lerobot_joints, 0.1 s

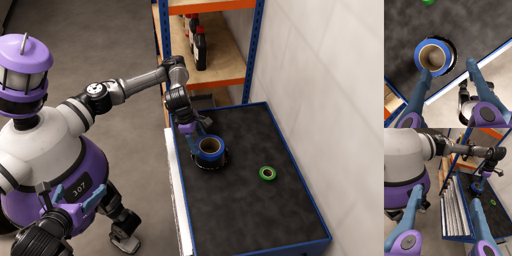R joints 76 31 -36 101 -47 89 -40, 365 -71 1279, -43 79 -44, 85 52 10, 100. L joints 89 69 -66 120 -97 104 68, 444 354 1113, 31 11 -94, 34 -94 0, 75. Torso joints 253. Camera 858 -259 2003, -39 55 -74, 82 57 -1
{"right_j1.pos": 76.0, "right_j2.pos": 30.7, "right_j3.pos": -35.9, "right_j4.pos": 101.2, "right_j5.pos": -47.2, "right_j6.pos": 89.4, "right_j7.pos": -40.4, "right_grip.pos": 100, "left_j1.pos": 89.4, "left_j2.pos": 68.7, "left_j3.pos": -66.2, "left_j4.pos": 120.5, "left_j5.pos": -97.0, "left_j6.pos": 103.7, "left_j7.pos": 68.4, "left_grip.pos": 75, "t1.pos": 252.6}

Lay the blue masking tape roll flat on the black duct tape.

{"right_j1.pos": 76.1, "right_j2.pos": 30.6, "right_j3.pos": -35.9, "right_j4.pos": 101.2, "right_j5.pos": -47.2, "right_j6.pos": 89.5, "right_j7.pos": -40.4, "right_grip.pos": 100, "left_j1.pos": 91.5, "left_j2.pos": 69.8, "left_j3.pos": -63.8, "left_j4.pos": 125.9, "left_j5.pos": -92.4, "left_j6.pos": 107.1, "left_j7.pos": 73.0, "left_grip.pos": 85, "t1.pos": 252.5}
